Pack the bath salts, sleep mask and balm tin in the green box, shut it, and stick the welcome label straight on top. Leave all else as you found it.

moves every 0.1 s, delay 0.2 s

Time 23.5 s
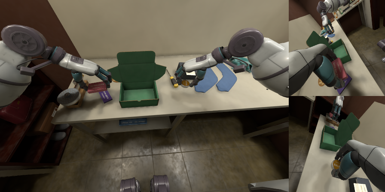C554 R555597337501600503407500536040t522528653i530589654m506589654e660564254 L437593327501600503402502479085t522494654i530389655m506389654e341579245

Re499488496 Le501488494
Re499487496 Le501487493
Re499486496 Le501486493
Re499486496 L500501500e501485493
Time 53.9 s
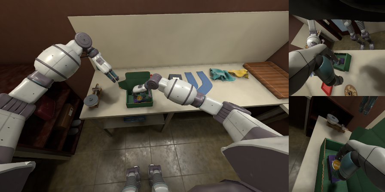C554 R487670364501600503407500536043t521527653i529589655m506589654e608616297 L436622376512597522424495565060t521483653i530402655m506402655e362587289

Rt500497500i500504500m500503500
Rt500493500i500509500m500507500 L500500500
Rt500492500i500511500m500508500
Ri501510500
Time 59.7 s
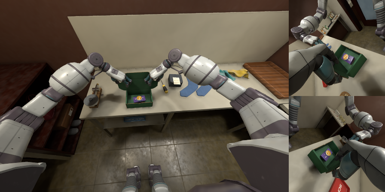C554 R515640379485597519406493465034t521533652i530583653m507591653e623597300 L456640374511597521402507521044t520474653i530412654m506408654e363601279

R497499495499511503500t501505499 L503499496500489497500t502483496i500509498m499507498
R498500495500511502500t501502500i500501500 L504499495500489497500t502490498i500504500m500506499
R498500495500511502500i500500501m500497500 L504499495500489497500t501495500
R497500494501511503500 L504500495501489497500t500499501i500499501m500502501
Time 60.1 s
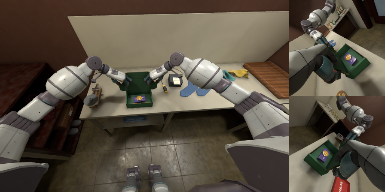C554 R514640378485597520402488481028t521535651i530580653m506587654e627598296 L457640372512597522401511504020t522460650i530424652m506414653e360602274

R496500494502511504500t501505500i500498500 L504501494503489497500t500501501i500498501
R497501494503512504500t501506499 L504500494504489497500t500502501i500497501
R497501494503511503500t501506499i500498499m500499499e511500487 L504500494504490497500t501505502i500495502m500499501
R497502492503505503500t502510498i500496499m500497499 L504501493504495498500t501503501m500498501
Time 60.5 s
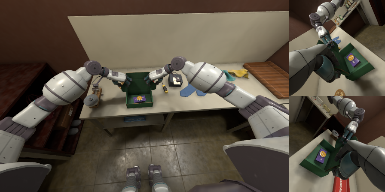C554 R513640375484595525401484500026t520536652i530580654m506585654e631599290 L459640370512596527402516486022t520462652i530422653m506417653e357604268

R497502491504500503500t502511497i500495499m500497499 L504502492504500498500i500499501m500500501
R496503491504498502500t502513496i500494498m500497499 L505504492504502498500i500501500m499504501
R496503491504497502500 L505504492504502499500t502493499i500503499m500501500
R497503492504497502500t502512497i500494499m500495500 L504504492504502499500t503485497i500507498m500502499
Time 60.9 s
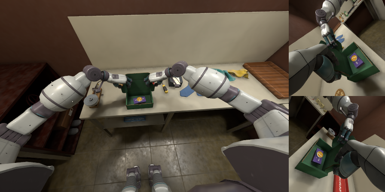C554 R512641373482594530402480503017t521541651i530576652m506582653e634599286 L460640368513594533403519483029t520467653i530419655m506416654e356605263

R499503494t501509498 L503504494503502499500t503478494i500512496m500503497
R499501497501499500500t501508498i500496500m500496500 Lt503479494i500511497m500504498
Rt501508498i500496499m500496499 L501501500500501500500m500504499
Rt501507498i500496499 Li500503499m500503500
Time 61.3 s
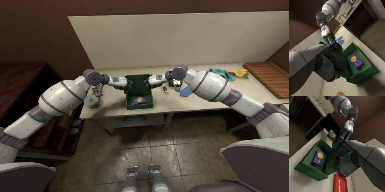C554 R511642370479592534402479499004t523549649i530570651m506577653e635600284 L462642365515592537403521487009t522454651i530428652m506420653e355606260

Rt500505499i500497500m500498500 Lt501493498i500503499
R500500500m500498501 L500500500i500504499m500502500
Rt500505499 Lt501492498m500502500
Rt501507499i500496499m500498500 Li500505499
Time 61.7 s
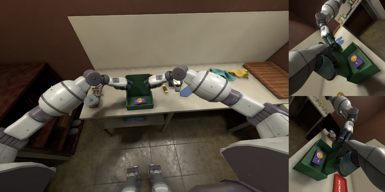C554 R511642370479592534402479498002t523550650i530569652m506574652e635600284 L462642365515592537403521488002t523450650i530431651m506424652e355606260

Rm500498499 Lt501491498m500502500
Rt501508498i500495499 Lt501490497i500506499m500502500
Rt500504499i500496499m500499500 Lt500494498i500504499m500501500
Rt500501500i500498500m500501501 Lt500498500i500501500m500499501
Rt500497501i500501501m500502502 Lt499502501i499499501m500497502
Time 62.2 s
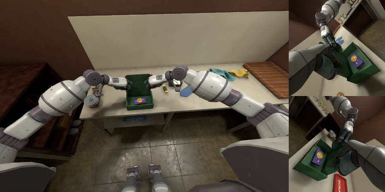C554 R511641370479592534402479498000t523550651i530569653m506572652e635600284 L462642365515592537403521487000t523449651i530431653m506427652e355606260

R499502500t500496501 L502501500t499503501i500498501
R499504499501499500500t500498500i500501500m500501500 L502502499501501500500i500499500m500499500
R499504497503498501500t500502499i500500499m500499499 L502503497503502500500t501499499i500501499m500501499
R499503495504497501500t499496502i500501501m500499501 L502504495503502500500t500504501i500499501m500502500
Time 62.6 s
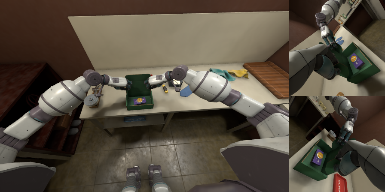C554 R511642370479592534402479498005t522546652i530570654m506573654e635600284 L462642365515592537403521488005t521453652i530430654m506424654e355606260

R499504494503497501500t500500501i500501501m500501501 L502504494503503499500m500503501
R499505493504498501500t501507498i499496499m500499500 L502505494505503499500t500504501m500503501
R500507492507498501500t502517495i499491497m500496498 L501507492508502501500t501498500m500499500
R500509490510498500500t502513496i500493498m500497499 L501509489510501502500t501491498i500503499m500499499
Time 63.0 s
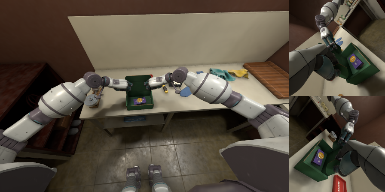C554 R510643368477590538403478493009t521543653i530571654m506573654e636601281 L463643363518590541403522493010t521457653i530428654m506426654e354607257

R501510488511499500500t502514495i500492497m500496498 L500510489511501501500t502486496i500506497m500501498
R501511488512499501500t502514495i500491496 L501511489511501501500t502487496i500506497
R500513490512499501500t502515495i499489496m500497499 L501512490511500501500t502489496i500505498m500503499
R500514491511500501500 L501512491511500500500t502488496i499507498m500503499
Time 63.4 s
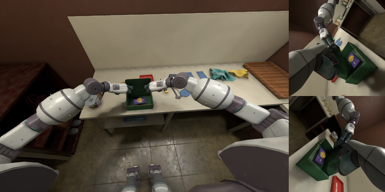C554 R511647364476583550403479488000t521549651i530568653m506569652e640602274 L463647359517583553402521498002t521452652i530432653m506427653e351608249

R500515492511500502500 L501513492512501500500t502488496
R500516492512499502500 L501513492512501501500
R500517493512499501500t503514495m500498499 L501514493512500501500t502490497
R500517495511499501500 L501515495512500500500t502491498i500506498m500500501
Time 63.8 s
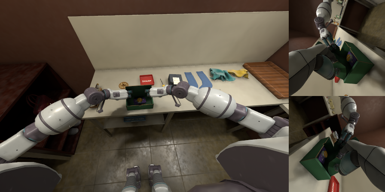C554 R511651360474573563404479484000t520550651i529568654m506568652e642604267 L463652356517573567402520502000t521451651i529432653m506430652e350610241

R500517496511500501500 L501515495511501500500t502493498i500505498
R500515496510500501500 L501513496510501501500t501494498m500499501
L501508498t501496499i500503499
R499504500502500500500 L501502500502500500500t501499500i500502500m500498501
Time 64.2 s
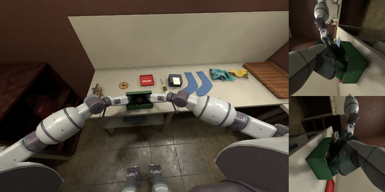C554 R511657358472560575404481480000t520550651i529568654m506568652e642608260 L463657353517561578402519506000t521450652i529431653m506430653e350612234

hold
Lt501499500i500501500m500498501
Lt501500500i501500500
hold
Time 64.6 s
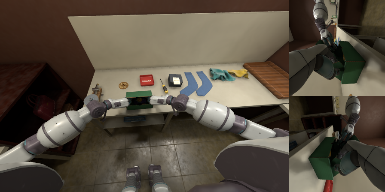C554 R511658358472557577404481479000t520550651i529568654m506568652e642609259 L463658353516558580402519507003t521453652i529431654m506427654e350612233

L500500500t500499500i500501500m500501500
Rt504513495i500488495 L500499499t500499500i499500500m500501500
L500499498t499500500i499499500m500499500
L501499498i500498500
L501498496t500500499i500498500m500498500
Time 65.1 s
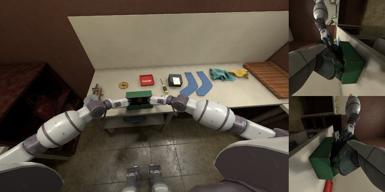C554 R511658358472557577404481479000t520550651i529568654m506568652e642609259 L463658352516558580402519507004t521454653i529431654m506428654e350612233

L501496493t500502499i500496500m500496500
L501492485t500508499i500491500m500492500
L500489479t501513499i500488500m500489500
L495489478t501517500i500486501m500488501
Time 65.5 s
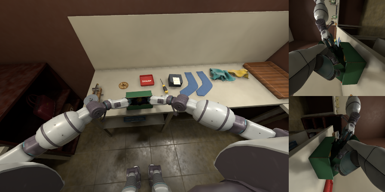C554 R511658358472557577404481479000t520550651i529568653m506569652e642609258 L463657350516558580402519507011t521458653i529428654m506425654e350612230

L489490481498501501500t501514501i500487501m500488501
Rm500496499 L481490481494503503500t500511501i501488500m500488500
L475490482489505505500t500509501i501489500m500488500e472453505
L475490483486506506500t500510500i500489500m500489500e475452511
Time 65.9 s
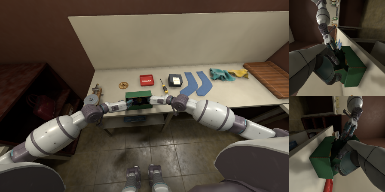C554 R511658358472557577404481479000t520550651i529567653m506569653e642609259 L459651340517561577402517508046t522476653i529410655m506408655e343604225

L478489484484507507500t500511500i500488500m500489500e480458513
L479489486483508507500t500511500i500489500m500489500
L481488489483509506500m500493500
L483486495483510506500i500496500m500497500
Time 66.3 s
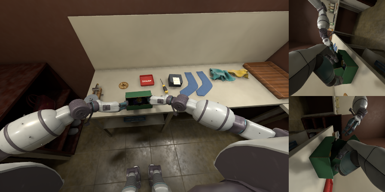C554 R511658357472557577404481479000t520550651i529567653m505569653e642609259 L449647331516578561402509514073t521488653i530396655m506394655e334586229

L485484502484511506500
Rt505513496m501495498 L489480511484511506500
L493476521485512506500
L499473531487512505500
